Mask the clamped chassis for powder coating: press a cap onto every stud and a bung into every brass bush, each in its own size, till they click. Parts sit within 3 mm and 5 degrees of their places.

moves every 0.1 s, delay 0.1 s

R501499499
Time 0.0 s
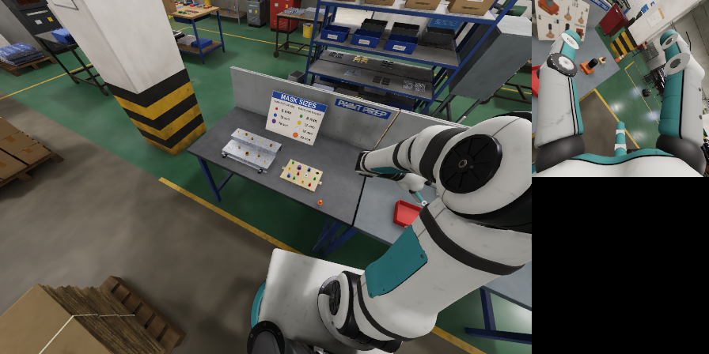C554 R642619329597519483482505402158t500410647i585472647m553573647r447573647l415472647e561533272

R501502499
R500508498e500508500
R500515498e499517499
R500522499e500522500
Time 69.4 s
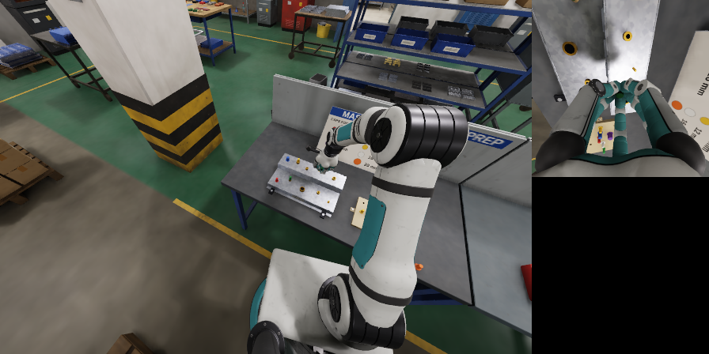C554 R570679395502599516599495516007t500488647i510496647m506509648r493510648l488496647e561550304

R473507531488496501500
R478510524493497501500
R487511514497498501500
R496510505i494502497r507490493
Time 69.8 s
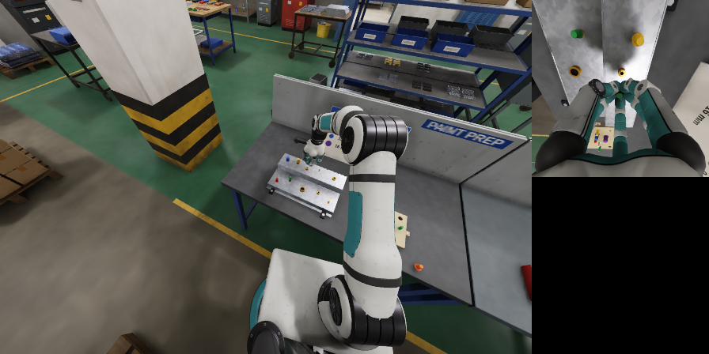C554 R558682407500600500598500522007t500488647i510496647m506509648r493510648l488496647e556565318

R500505500
R501501499
hold
hold
hold
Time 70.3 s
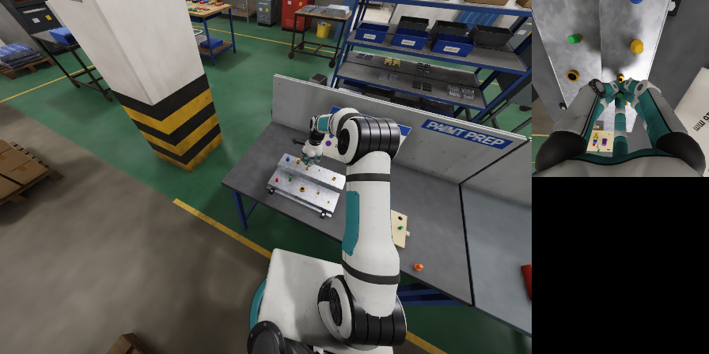C554 R558685408500600500597500522007t500488647i511496647m507509648r493510647l488495647e556568321

hold
R502498498
hold
hold
R501499499
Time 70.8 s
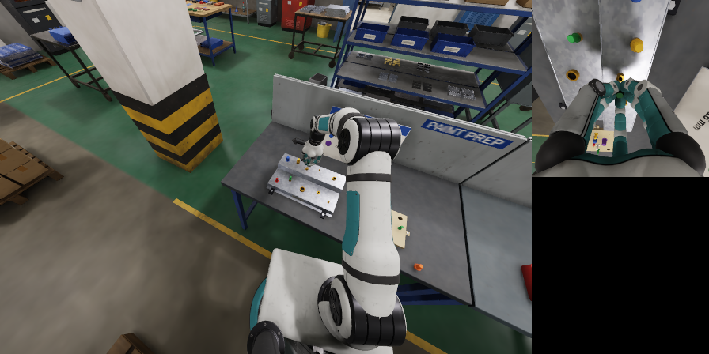C554 R558685408500600500597500522007t500488647i511496647m507509648r493510647l488495647e556568321

hold
Rt500509495m492491493r507490493
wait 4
R501503499
R501507499501500501500
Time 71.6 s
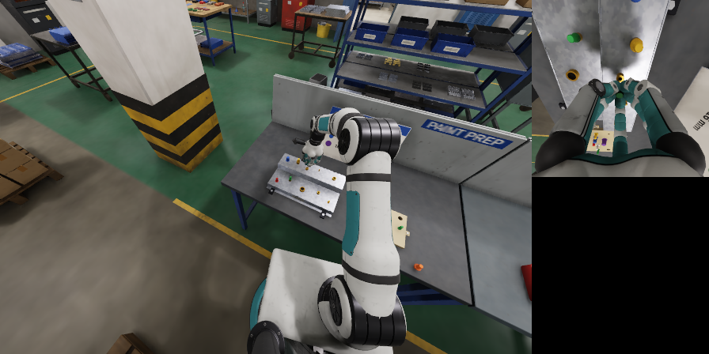C554 R558685408500600500597500522007t500488647i511496647m506509647r493510647l488495647e556568321

R501508499
R501506499
R501505499
R500504499
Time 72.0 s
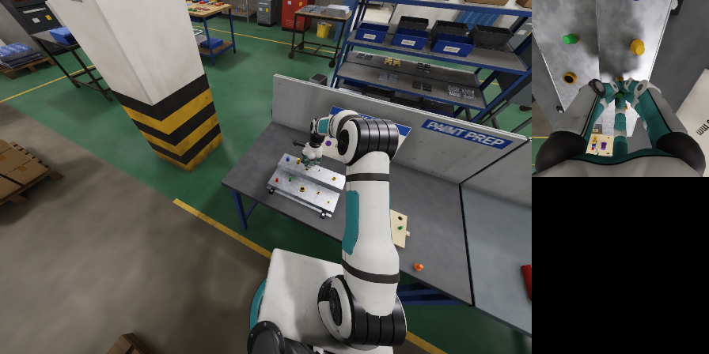C554 R558688408499600500597501522007t500488647i511496647m506509647r493510647l488495647e556569322

R500504499
R501504498t500510495r507489493l507502496
R501503498
hold
